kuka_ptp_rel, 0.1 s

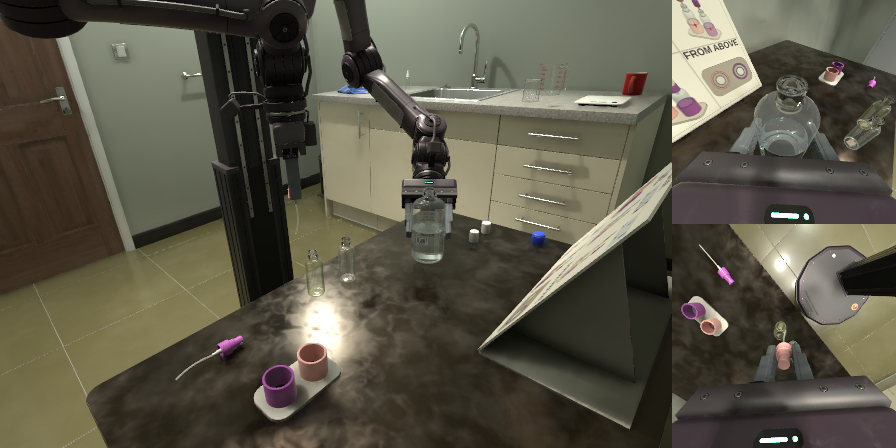R joints 54 35 -84 108 -84 -33 -83, 346 -102 212, 1 0 -100, -89 46 -1, 22. L joints -9 16 -6 73 -41 3 -7, 459 124 97, 60 -65 -47, -74 -67 0, 63. Torso joints 930. Base. Camera 913 -408 436, -75 52 -42, 59 81 -6

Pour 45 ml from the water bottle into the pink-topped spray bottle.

R: GRIP(12.5)
L: GRIP(53.4)
SET_base({forward -0.5, left 3.0, turn_left -2.72})
